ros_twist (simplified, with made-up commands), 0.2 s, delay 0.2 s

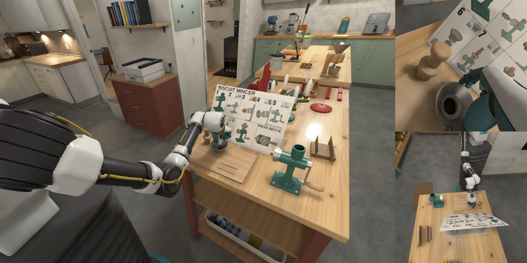R 607 -331 921, 0 0 -100, 100 -9 0, 83, tips 15 -1 125, 23 97 126, 6 98 125, -10 40 66, -21 39 60. Base. Camera -95 -500 1492, 77 31 -56, 32 -94 -8

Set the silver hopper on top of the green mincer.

twist: {linear: {x: 0.001, y: -0.001, z: -0.006}, angular: {x: 0.00, y: 0.00, z: 0.00}}
gripper: {position: 0.064}
thumb: {thumb_x: 0.004, thumb_y: 0.050, thumb_z: 0.003}
index: {index_x: -0.001, index_y: 0.000, index_z: 0.000}
middle: {middle_x: 0.000, middle_y: 0.008, middle_z: 0.003}
ring: {ring_x: 0.000, ring_y: 0.000, ring_z: -0.013}
little: {little_x: 0.001, little_y: -0.002, little_z: -0.008}
cmd_vel: {linear: {x: 0.000, y: 0.000}, angular: {z: 0.00}}
